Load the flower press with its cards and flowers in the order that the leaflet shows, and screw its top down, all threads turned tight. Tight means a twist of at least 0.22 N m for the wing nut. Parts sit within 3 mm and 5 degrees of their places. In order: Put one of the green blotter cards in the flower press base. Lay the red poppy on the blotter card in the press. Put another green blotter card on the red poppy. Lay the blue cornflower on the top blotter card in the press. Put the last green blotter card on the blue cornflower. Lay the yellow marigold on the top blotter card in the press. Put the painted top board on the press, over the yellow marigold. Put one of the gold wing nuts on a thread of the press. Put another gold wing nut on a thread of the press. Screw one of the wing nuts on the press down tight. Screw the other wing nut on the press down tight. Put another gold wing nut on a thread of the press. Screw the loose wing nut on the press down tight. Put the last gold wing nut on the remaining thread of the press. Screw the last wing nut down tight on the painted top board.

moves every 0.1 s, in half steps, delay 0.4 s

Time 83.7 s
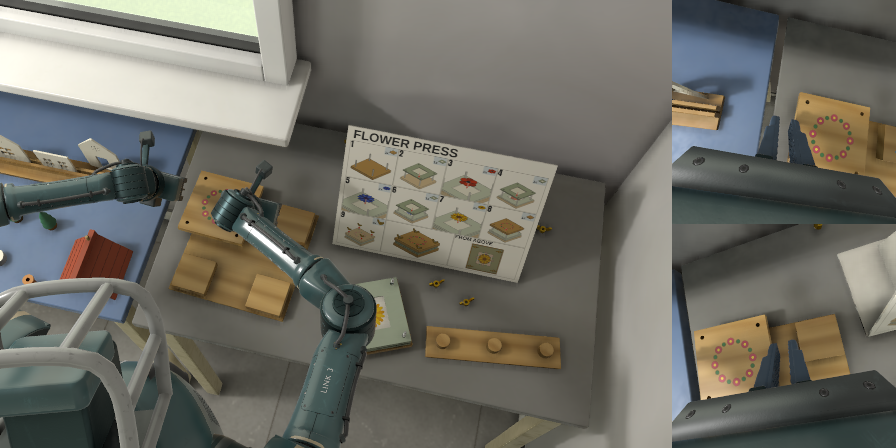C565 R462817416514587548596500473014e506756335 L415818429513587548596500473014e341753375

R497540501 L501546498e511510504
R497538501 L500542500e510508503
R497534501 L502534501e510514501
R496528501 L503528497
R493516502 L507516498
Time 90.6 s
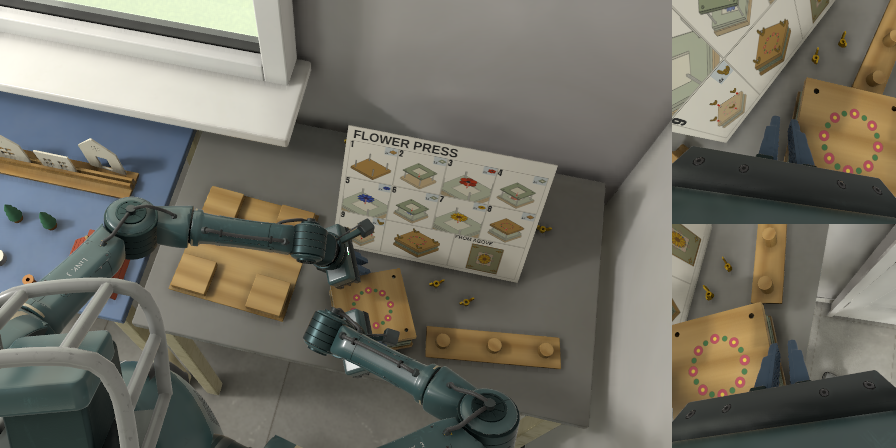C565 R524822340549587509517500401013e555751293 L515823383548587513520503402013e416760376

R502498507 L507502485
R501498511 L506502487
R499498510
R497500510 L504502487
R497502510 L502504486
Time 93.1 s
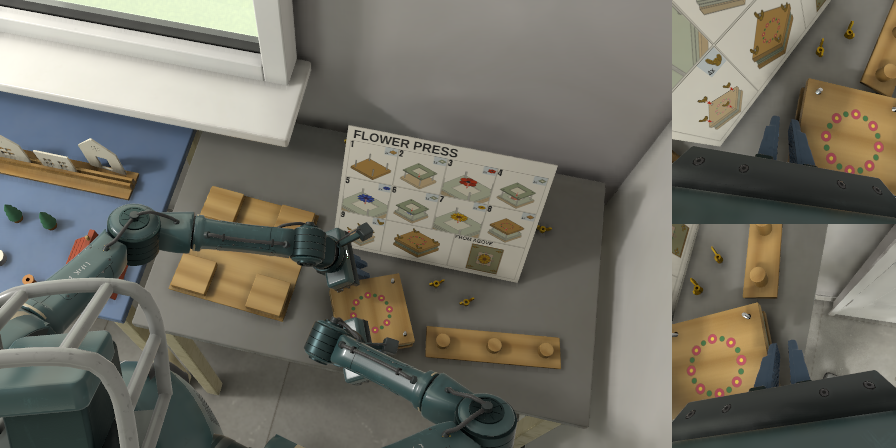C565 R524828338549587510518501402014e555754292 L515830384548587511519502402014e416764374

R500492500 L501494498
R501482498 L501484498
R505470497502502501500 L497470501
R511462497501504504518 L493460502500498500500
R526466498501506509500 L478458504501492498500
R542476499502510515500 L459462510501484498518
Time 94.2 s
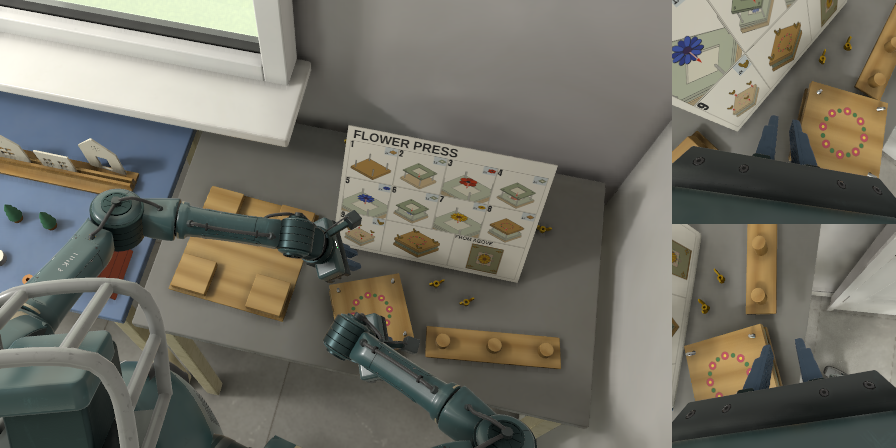C565 R531820337542590508511504401032e559748283 L509819386548586516527502404022e410759379

R584512501506522529500 L392496525502458494500
R584512501504522528500 L394496525502456494500
R581512502504522526500 L394498525503456497500
R581512502506522527500 L392498525503458497500
R583510503506520527500 L394496525502458494500
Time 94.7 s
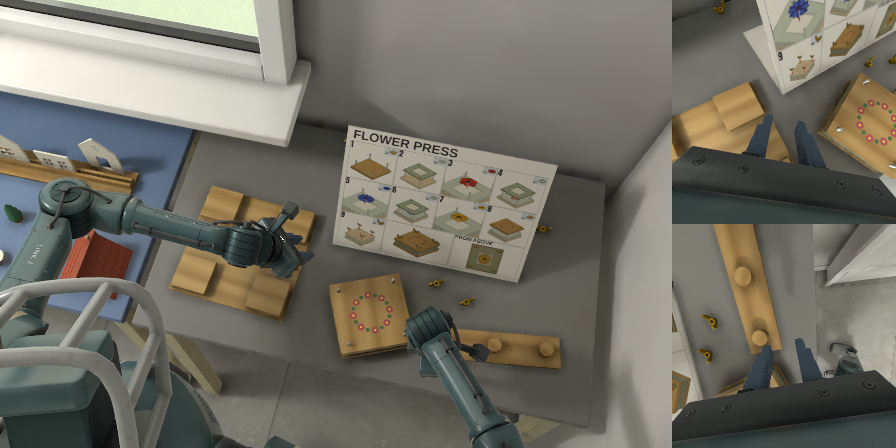C565 R555823338516598506487508401032e562744265 L479816392542583537563503423032e383760385

R583510503504520528500 L403496522502462494500
R582510505504522526500 L419498518501468496500
R574510504505520525500 L443500514503476499500
R564506503504516520500 L464500508502484501500
R546504502502512513500 L482500503
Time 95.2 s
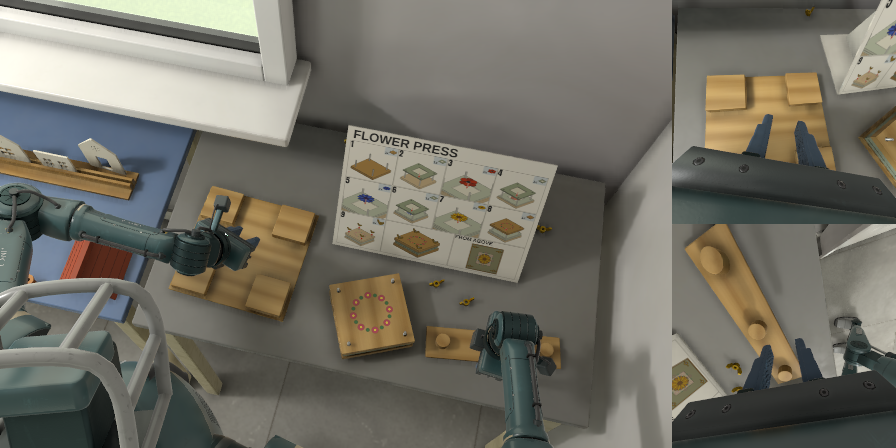C565 R574825339494600508469506405032e562746264 L453815397530580552586501449032e366761383

R529504501501508509500 L493500502500498500500
R515502500 L500500500
hold
hold
hold
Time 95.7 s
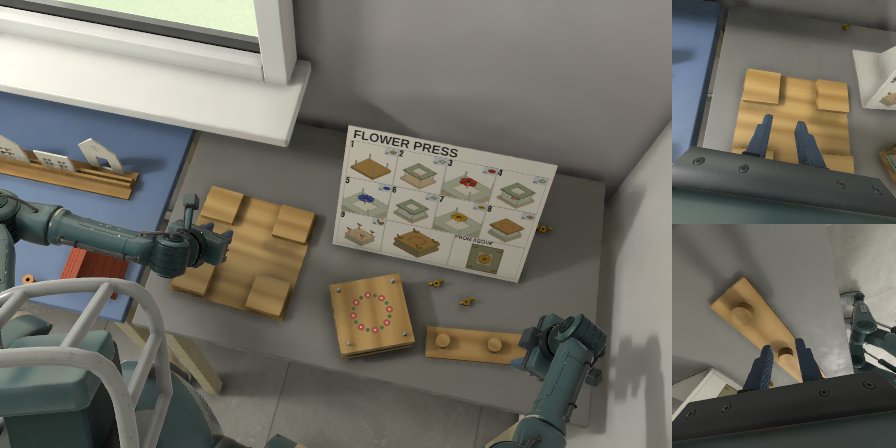C565 R590827340476596513455501411032e560751275 L442815400522579558593501463032e357761380

B500499501
B501496504
B502492509
B503487513
B505482518
B506478522
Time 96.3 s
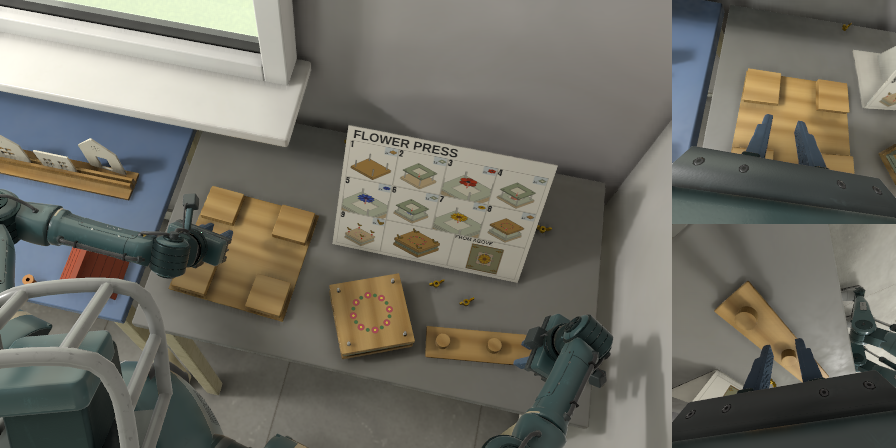C565 R592827341476596513454500411032e560752278 L442815400522579558593500464032e357761380

B507474526
B507471529
B508469532
B509467535
B510464537
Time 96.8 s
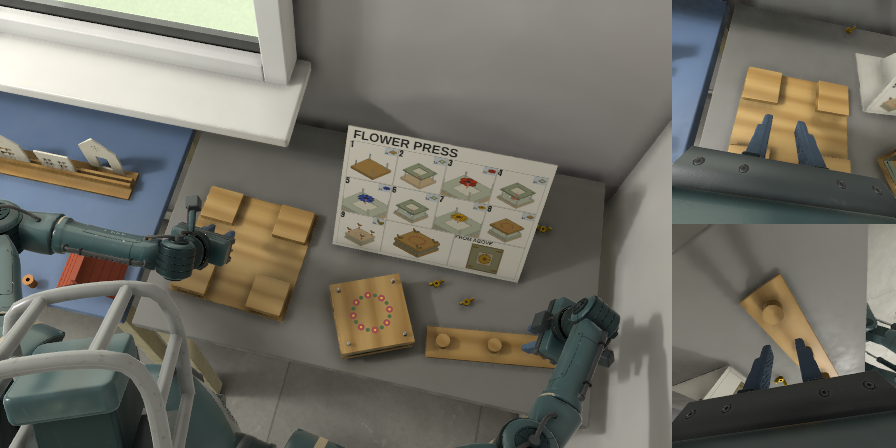C565 R596827349475596511460500409032e567752283 L443815399519579559595501469032e359761375

B510463538
B510462538
B510462539
B510462539
B510463538
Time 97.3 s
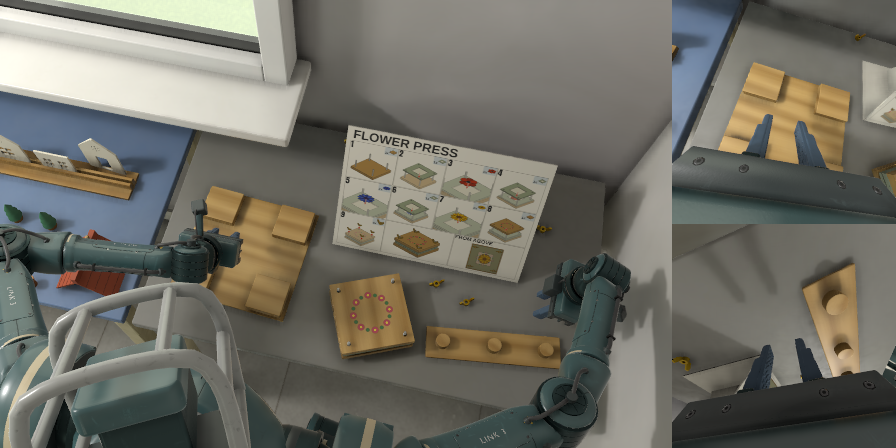C565 R603827368474596508472500404032e582752297 L445815397511579561598500482032e365761364

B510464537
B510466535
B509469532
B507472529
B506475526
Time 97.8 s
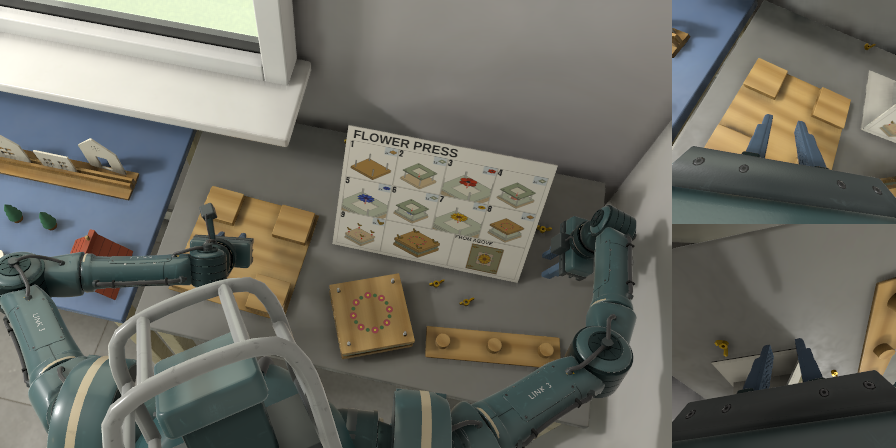C565 R610827391473596504487500401032e601752321 L449815396501579562600501497032e375761349

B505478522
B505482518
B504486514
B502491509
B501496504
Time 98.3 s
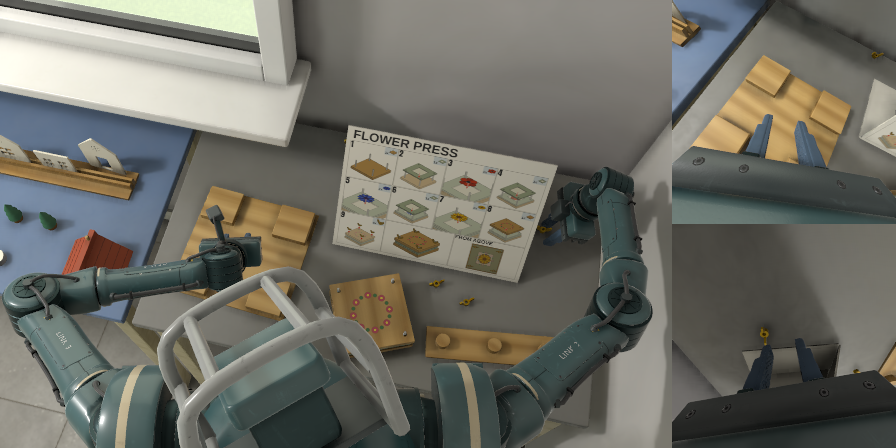C565 R611827406472596501496500400032e609752334 L451815395495579562600501507032e381761342

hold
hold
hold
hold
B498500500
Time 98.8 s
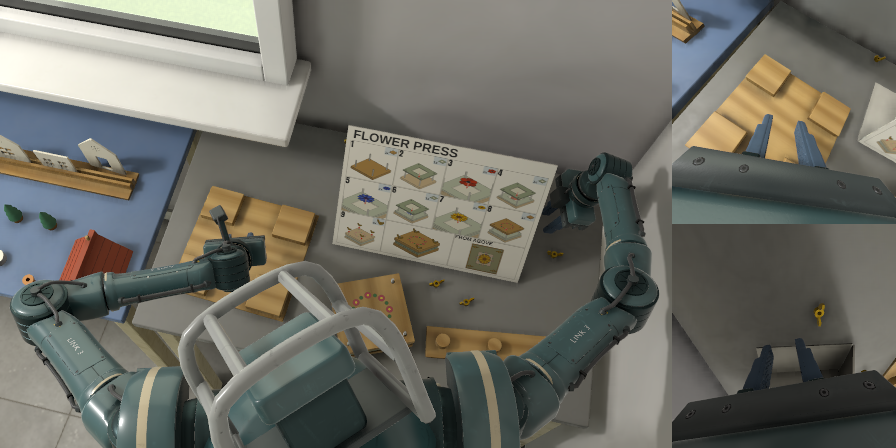C565 R612827412472596500500500400032e613752341 L452815395493579561599501511032e385761339

B488502500
B473504500
B461506500
B460507500
B469505500
B486502500
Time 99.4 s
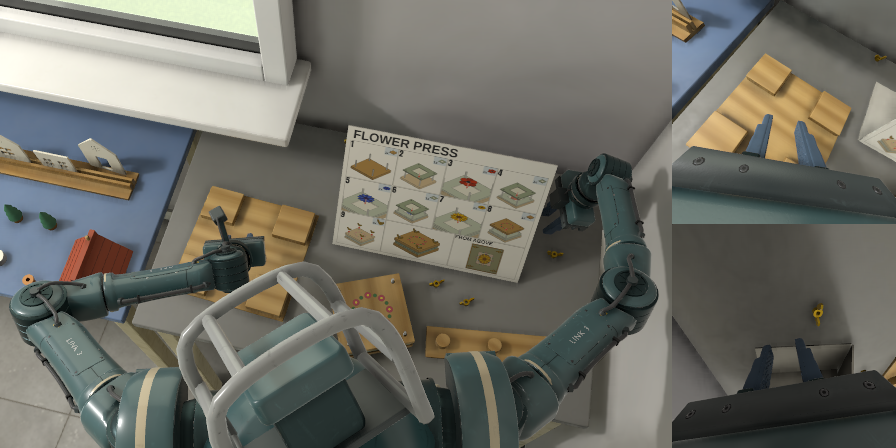C565 R612828411472596500500500400032e612752339 L452815394493579561599501510032e385761337

hold
hold
hold
hold
hold
